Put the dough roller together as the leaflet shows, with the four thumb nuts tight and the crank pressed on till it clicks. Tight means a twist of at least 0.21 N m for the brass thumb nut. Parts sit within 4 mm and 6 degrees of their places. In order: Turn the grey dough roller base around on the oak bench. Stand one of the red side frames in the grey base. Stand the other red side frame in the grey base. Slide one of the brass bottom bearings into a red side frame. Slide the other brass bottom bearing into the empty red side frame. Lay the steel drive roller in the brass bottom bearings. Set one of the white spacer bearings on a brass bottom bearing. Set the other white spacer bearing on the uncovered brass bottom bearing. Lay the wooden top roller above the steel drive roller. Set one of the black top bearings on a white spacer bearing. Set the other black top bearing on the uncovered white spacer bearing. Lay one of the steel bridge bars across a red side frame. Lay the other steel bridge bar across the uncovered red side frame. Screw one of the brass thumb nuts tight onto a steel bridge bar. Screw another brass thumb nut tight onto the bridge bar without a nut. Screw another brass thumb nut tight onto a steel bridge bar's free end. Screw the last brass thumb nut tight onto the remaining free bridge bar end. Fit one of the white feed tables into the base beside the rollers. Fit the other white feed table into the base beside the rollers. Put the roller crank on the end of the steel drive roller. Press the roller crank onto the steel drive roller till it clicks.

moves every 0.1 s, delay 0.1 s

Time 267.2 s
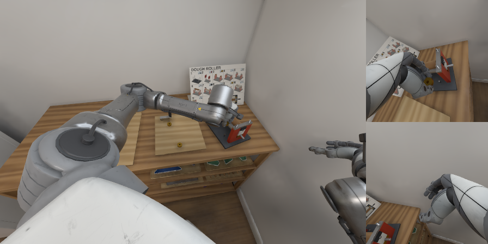C547 R614596307488571570599501516050t513518634i525584635m506584636r489584632e617621206 L557623360499600499436499423021t515469634i525432635m507430635r489453560e454584357 E536547

L535502504501494499500t500487496
L517509501501497499500t500487496
L504508500t500487496
L499503500t500487497
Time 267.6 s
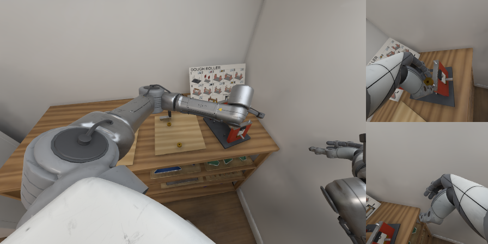C547 R613596307488570570599501516050t513518634i525584635m506584636r489584632e617621206 L567624361499600500440499420021t515468634i525432635m507430635r489453560e464586356 E536547

Lt500487497
L499500500t500487497
Lt500487496
Lt500487496
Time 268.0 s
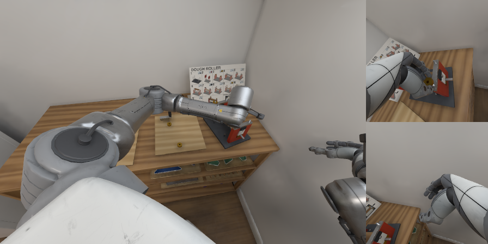C547 R614596307488570570599501516050t513518634i525584635m506584636r489584632e617621206 L568625362500600500440500420021t515469634i525432635m507430635r489453560e464586355 E536547

Lt500487496
L498499500t500487496
Lt499487496
Lt499487497
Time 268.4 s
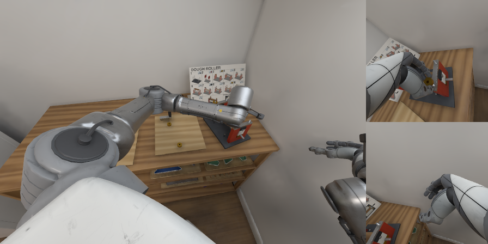C547 R614596307488570570599501516050t513518634i525584635m506584636r489584632e617621206 L567625362500600500440500420021t515468634i525432635m507430635r489453560e464586355 E536547

Lt499487497
Lt499487497
L499500499t499487496i500506499
L500502499499500500500t499487496
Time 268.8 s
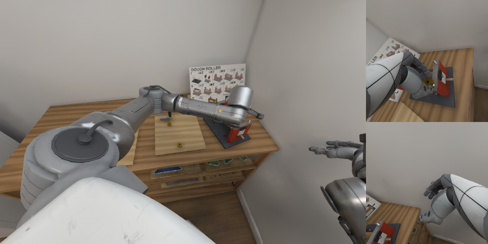C547 R614596307488570570599501516050t513518634i525584635m506584636r489584632e617621206 L567625362500600500440500420021t515469634i525432635m507430635r489453560e464586355 E536547

L500504500t499487496e502499500
L500504500t499487496
L499504499t499487496
L499504499t499487496
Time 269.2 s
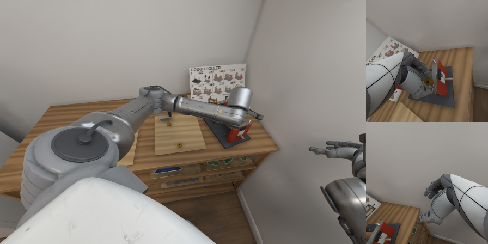C547 R614597307488570570599501516050t513518634i525584635m506584636r489584632e617621206 L568627362500600499440499420021t515468634i526433636m507430635r489453560e464587355 E536547

L499504499t499487496
L499504499t499487496
L499504499t499487496
L499504499t499487497
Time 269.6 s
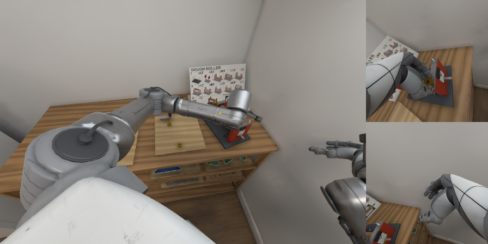C547 R614597307488570570599501516050t513518634i525584635m506584636r489584632e617621206 L568629362500600499440499420021t516468634i526433636m507430635r489453560e464588355 E536547

L499503499t499487497
Lt499487497m500507498
Lt499487496
Lt499487496
Lt499487496
L500501499t499493498i499503499m500503499
L500502499t500500501i500500501m500500501
Lt500501500i500499500m500499500
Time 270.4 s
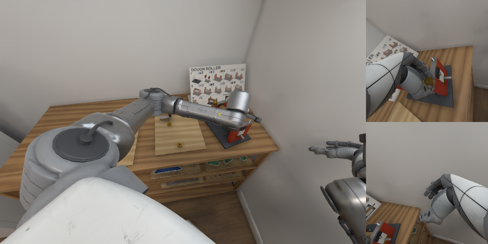C547 R614597307488570570599501516050t513518634i525584635m506584636r489584632e617621206 L568630362500600499440499420021t515469634i526433635m507430635r489453560e464589355 E536547

L499500499i500499500
L494500503t500500499i500499499m500499499
L484502511501500500500t500501500i500498500m500499500
L479502510t499504500i500495500m500495500
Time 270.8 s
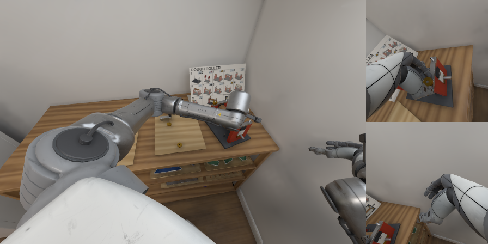C547 R614597307488570570599501516050t513518634i525584635m506584636r489584632e617621206 L567631362500600499440499420024t515471634i526431636m507428635r489453560e463589355 E536547

L480501499t499508500i499490499m500492500r500502505
L498499484t499506500i499491499m500494500e503502499
L523499472i499496500r500501506e530505496
L538499478i500501500r500501506e541503495
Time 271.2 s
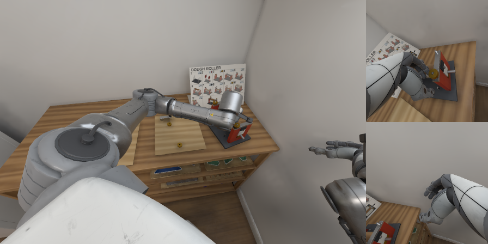C547 R614596307488570570599501516050t513518634i525584635m506584636r489584632e618621206 L562632363500600500440500420040t514477634i525420635m507421635r489455564e458589354 E536547

L535499498i501506500e534498496
L514499516i501502500m501505499r500501503e509495501
L484499527m502507498r500501502e479495505
L465499521e464496506
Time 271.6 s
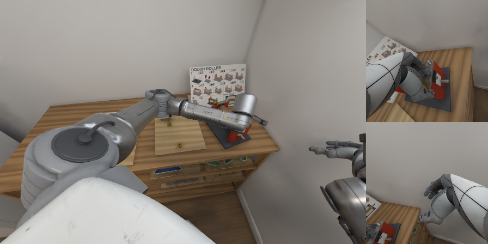C547 R614597307488571570599501516050t513518634i525584635m506584636r489584632e617621206 L572632362499600500441500419041t514478634i526422635m506419636r489456570e469589354 E536547

L464499500t501495500i500499500m501500500e468499503
L487500478
L518500467t500499500
L537499476
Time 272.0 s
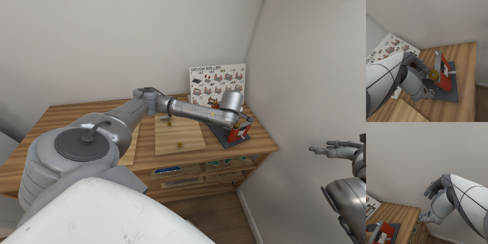C547 R614596307488571570599501516050t513518634i525584635m506584636r489584632e618621206 L562631363500600500440500420040t514478634i526421635m507421635r489457571e459589355 E536547

L536499496
L514499516i500501500m501505499
L484499527m502507498e480492506
L465499520m501503499e464493507
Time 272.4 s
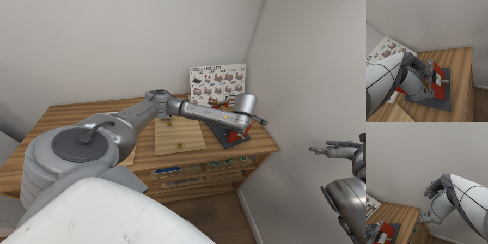C547 R613596307488571570599501516050t513518634i525584635m506584636r489584632e617621206 L572631362499600500441500419040t514477634i526422635m506419636r489457571e468589353 E536547

L464499501m501500500e468499503
L487500479e494506498
L519500467i500499500e526508495
L537499476e541504494
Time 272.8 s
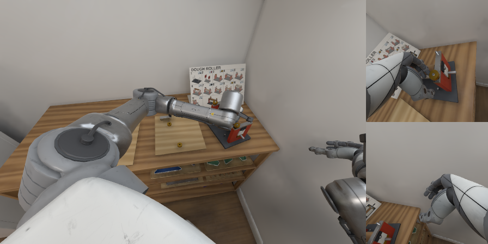C547 R614596307488571570599501516050t513518634i525584635m506584636r489584632e618621206 L562632363500600500440500420040t514478634i526421635m507422635r489457571e459589355 E536547

L537499495i501506500e535498496
L519498511i506511500
L489497521i506513499
L469497516i506512499
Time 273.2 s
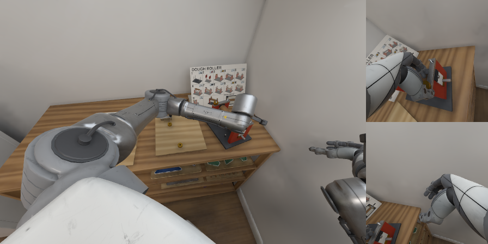C547 R614596306488571570599501516050t513518634i525584635m506584636r489584632e618621205 L572632362499600500442500418046t514480634i521415636m507421635r489457571e469589353 E536547

L466499499t501494499i502505499
L487500479i500498500
L518500468t500499500i499496500e525507495
L537499476t500501500i499499500e540502495
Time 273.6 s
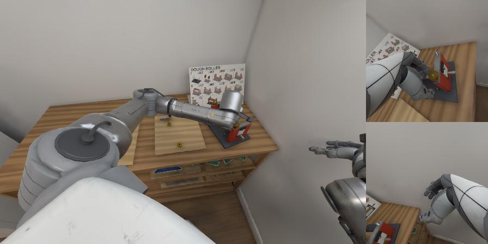C547 R614596307488570570599501516050t513518634i525584635m506584636r489584632e618621206 L562631363500600500441500419039t514477634i526421635m507421635r489457571e459589354 E536547

L536499497i500505499e534496497
L514499515i500501500m501505499e510494501
L485499526m502506499e480493506
L465499521
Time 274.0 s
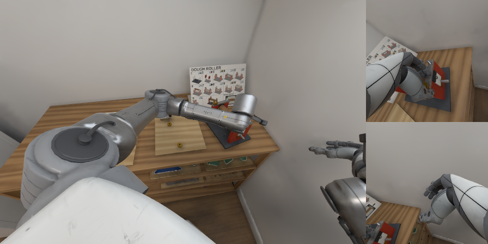C547 R613597306488570570599501516050t513518634i525584635m506584636r489584632e617621206 L572632362499600500441500419041t514478634i526422635m506419636r489457571e468589354 E536547

L465499501t501496500i500500501m501500500
L488500479i500499500m500499500
L519500467
L537499476
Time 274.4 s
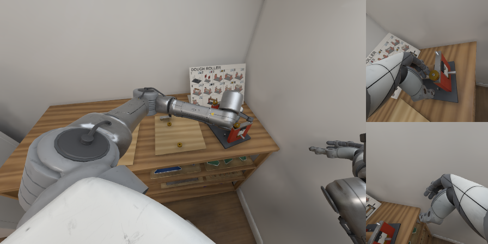C547 R614596307488571570599501516050t513518634i525584635m506584636r489584632e618621206 L563632362500600500441500420042t514478634i525418636m507421635r489457571e462590354 E536547

L537499495i501506500
L518498511i506511500e511494501
L488497522i507513499e480490507
L474498522i506512499e468492507
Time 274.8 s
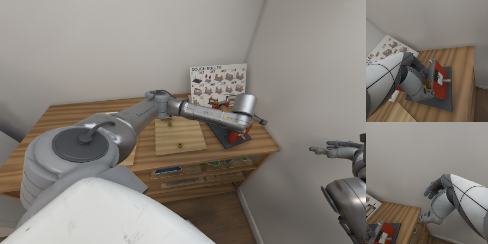C547 R614596306488571570599501516050t513518634i525584635m506584636r489584632e618621205 L572632362499600500442499418046t514480634i521415636m506421635r489457571e469589353 E536547

L479499516t501494500i502506499
Li500498500
Lt500499500i499496501
Li499496501
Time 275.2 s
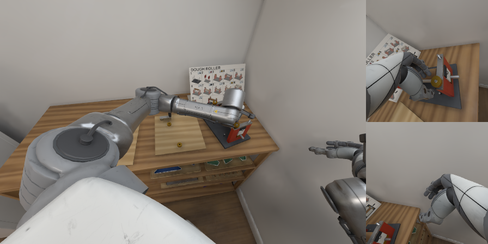C547 R614596307488570570599501516050t513518634i525584635m506584636r489584632e618621206 L565632369500600500440500420038t514477634i527425635m507421635r489457571e460588355 E536547

L500498498
hold
L499497498
hold
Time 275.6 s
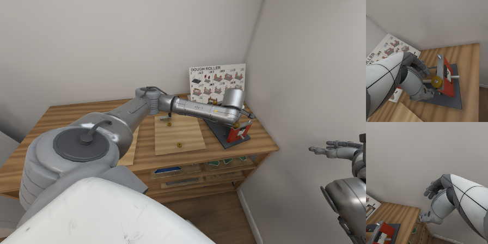C547 R614596307488570570599501516050t513518634i525584635m506584636r489584632e617621206 L565632369500600500440500420040t514477634i526421636m507421635r489457571e460587355 E536547

hold
hold
hold
L490499488
L486499476
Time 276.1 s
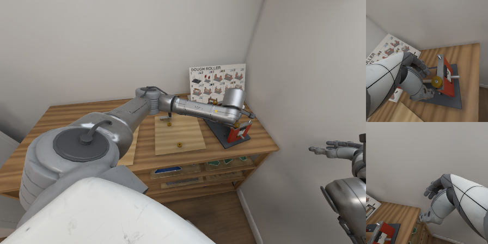C547 R614597307488570570599501516050t513518634i525584635m506584636r489584632e617621206 L565631369500600500440500420040t514477634i526421636m507421635r489457571e460587355 E536547

L504499467
L529499468e537506494
L537500486e539500496
L527500509i500504499
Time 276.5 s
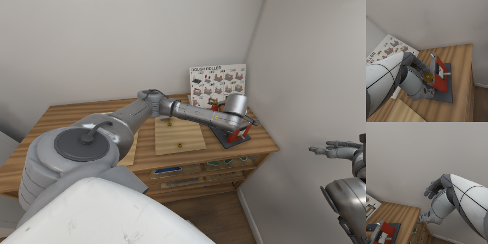C547 R614596306488571570599501516050t513518634i525584635m506584636r489584632e618621206 L567631359500600500441500419044t514477634i526418636m506417636r489457571e465590354 E536547

L496498527
L469498530
L461499511i500499500
L472499489e478501501
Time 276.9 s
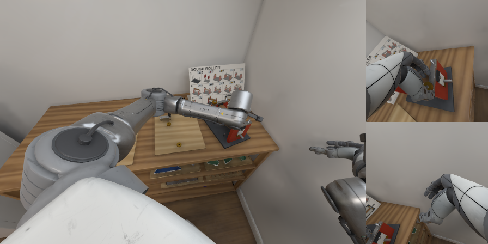C547 R613596307488570570599501516050t513518634i525584635m506584636r489584632e616621207 L567631366499600500440499420044t513482634i526422635m507421635r489457571e462588355 E536547

L503500470e510505497
L531499468e536506494
L539500485e540501495
L527499508i500504500
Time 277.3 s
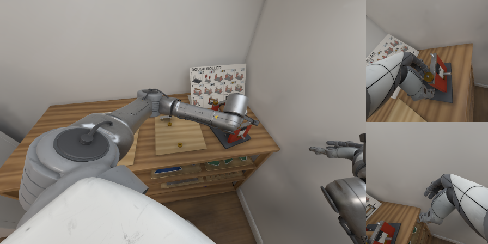C547 R614596307488571570599501516050t513518634i525584635m506584636r489584632e618621206 L569631357500600500440500420043t514478634i526419635m506417636r489457571e468590353 E536547

L495498527
L468498530
L461499511
L473500488
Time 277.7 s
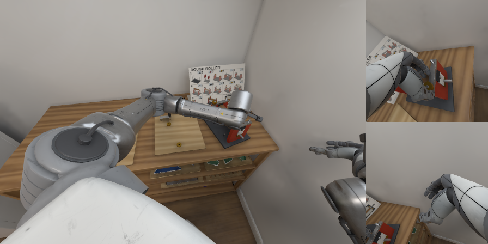C547 R613596307488570570599501516050t513518634i525584635m506584636r489584632e616621207 L567631366499600500440499420044t513481634i526421635m507421635r489457571e462588355 E536547

L504500470e510506497
L531499468e536504495
L539499485
L527499508
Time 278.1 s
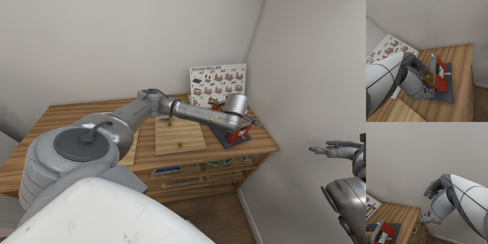C547 R614596307488571570599501516050t513518634i525584635m506584636r489584632e618621206 L567631359500600500441500419044t514478634i525418636m506418636r489457571e465589354 E536547

L495498527
L468498530
L461499511e464497505
L473500488e479501501
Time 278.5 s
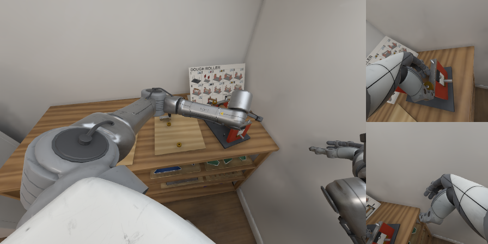C547 R613596307488570570599501516050t513518634i525584635m506584636r489584632e616621207 L567631366499600500440499420044t513481634i526421636m507421635r489457571e462588355 E536547

L505500470e511507496
L531500468e537507493
L539499485e540501495
L526499508e523496499
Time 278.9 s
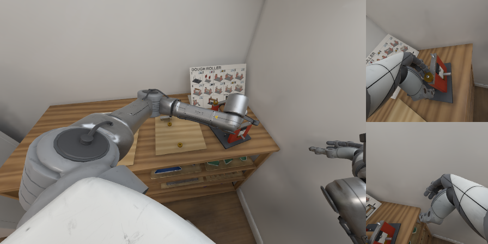C547 R614596307488571570599501516050t513518634i525584635m506584636r489584632e618621206 L567631359500600500441500419044t514478634i525418636m506417636r489457571e465590354 E536547

L495498527e493494504
L468498531e468494506
L461499511e465498504
L473500488e479503500
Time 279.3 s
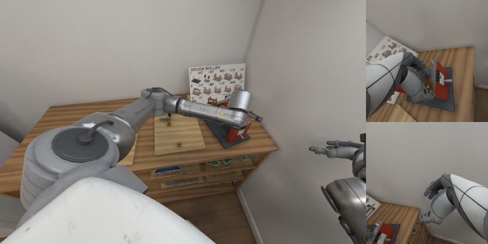C547 R613596307488570570599501516050t513518634i525584635m506584636r489584632e616621207 L567631366499600500440499420044t513481634i526421636m507421635r489457571e462588355 E536547

L505500469e512508496
L531499468e537507494
L539499485e540502495
L527499508e524496498
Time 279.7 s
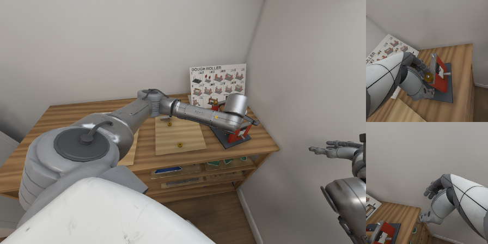C547 R614596307488571570599501516050t513518634i525584635m506584636r489584632e618621206 L567631359500600500441500419044t514478634i525418636m506417636r489457571e465590354 E536547

L496498527e493493504
L468499530e468493507
L461499511
L473499488
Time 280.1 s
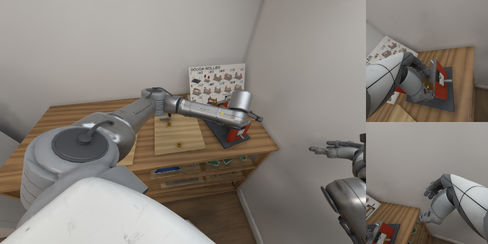C547 R613596307488570570599501516050t513518634i525584635m506584636r489584632e616621207 L567631366499600500440499420044t513481634i526421636m507421635r489457571e463588356 E536547

L504500470
L531500468
L539499485
L527499508e524494499
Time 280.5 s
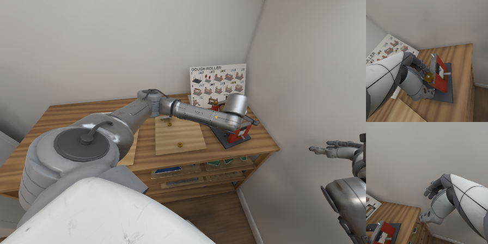C547 R614596307488571570599501516050t513518634i525584635m506584636r489584632e618621206 L567631359500600500441500419044t514478634i525418636m506417636r489457571e465590353 E536547

L495498527e492491505
L469499532e469493507
L470499523e472496505
L485499511
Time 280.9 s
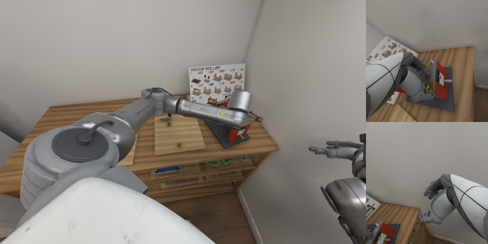C547 R613597307488570570599501516050t513518634i525584635m506584636r489584632e616621207 L567631366499600500440499420044t513482634i526421636m507421635r489457571e463588355 E536547

hold
hold
hold
hold
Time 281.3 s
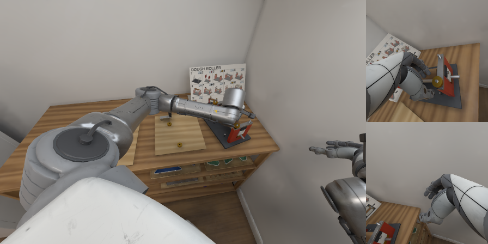C547 R614596307488570570599501516050t513518634i525584635m506584636r489584632e617621206 L565631369500600500440500420040t514478634i526421636m507421635r489457571e460587355 E536547

L498499500
L498500501
hold
hold
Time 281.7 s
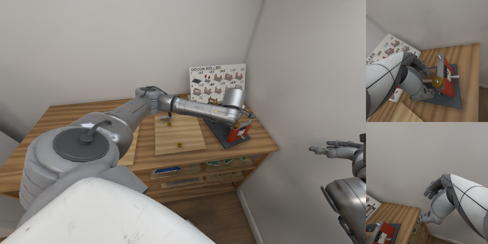C547 R614596307488570570599501516050t513518634i525584635m506584636r489584632e617621206 L565631369500600500440500420040t514478634i526421636m507421635r489457571e460587355 E536547

hold
L491498487
L487498476
L505498467500500499500
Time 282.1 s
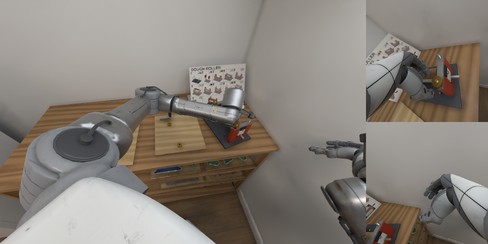C547 R614596307488570570599501516050t513518634i525584635m506584636r489584632e617621206 L563631367500600500440500420040t514478634i526421636m507421635r489457571e459588355 E536547

L528499468e535506494
L537500486
L527500509
L496498527
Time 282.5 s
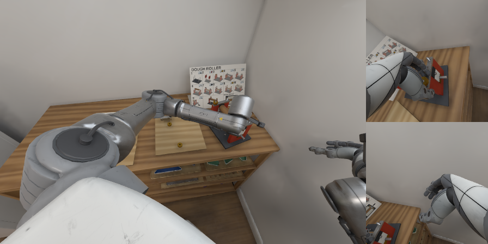C547 R614596307488571570599501516050t513518634i525584635m506584636r489584632e617621206 L571631358500600500441500420041t514478634i526421636m507419636r489457571e468590353 E536547

L468498531
L460499512
L472499489e479499502
L504500470
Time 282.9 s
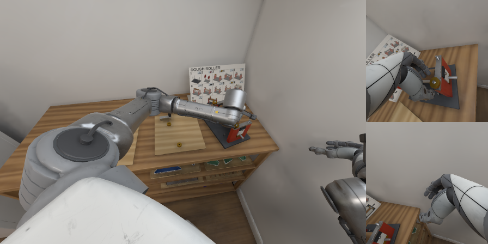C547 R613596307488570570599501516050t513518634i525584635m506584636r489584632e617621206 L564631367500600500440500420041t514479634i526421636m507421635r489457571e459588355 E536547

L531499468
L540499485
L527499508
L495498527
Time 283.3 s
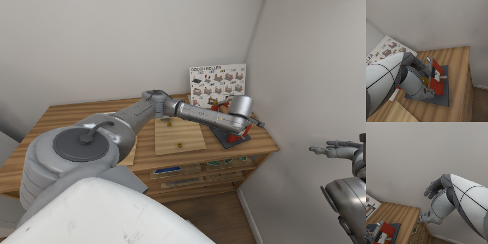C547 R614596307488571570599501516050t513518634i525584635m506584636r489584632e617621206 L571631358500600500440500420041t514478634i526421636m507419636r489457571e467590353 E536547

L467499530e468493507
L461499512e465496505
L473499489e479501501
L504500470e511507496
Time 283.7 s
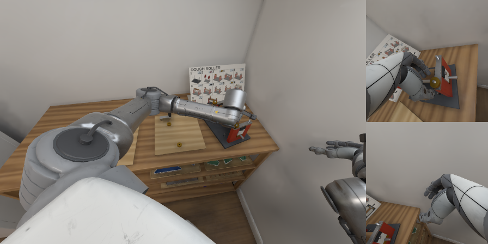C547 R613596307488570570599501516050t513518634i525584635m506584636r489584632e617621207 L564631367500600500441500420041t514479634i526421636m507421635r489457571e459588355 E536547

L531500467e537507494
L540499484
L527499508
L495498528
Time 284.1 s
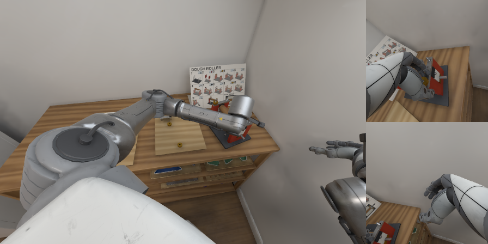C547 R614596307488571570599501516050t513518634i525584635m506584636r489584632e617621206 L571631358500600500441500420041t514478634i525421636m507419635r489457571e467590353 E536547

L468499531
L461499512
L472499489e479500501
L504500470e511504497
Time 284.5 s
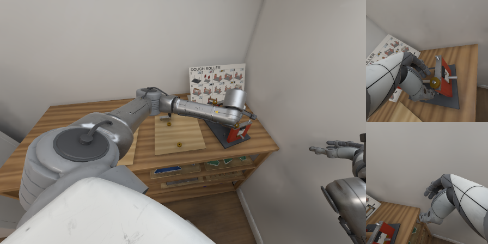C547 R613596307488570570599501516050t513518634i525584635m506584636r489584632e617621207 L564631367500600500440500420041t514479634i526421636m507421635r489457571e459588355 E536547

L531499468e537505494
L539499485
L527499508
L497498523
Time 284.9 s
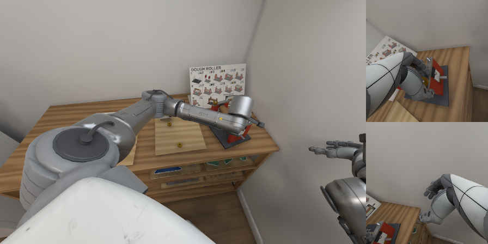C547 R614597307488571570599501516050t513518634i525584635m506584636r489584632e617621206 L571631358500600500440500420041t514478634i526421636m507419635r489457571e467590353 E536547

L473499523
L476499508
L492499493
L503499488
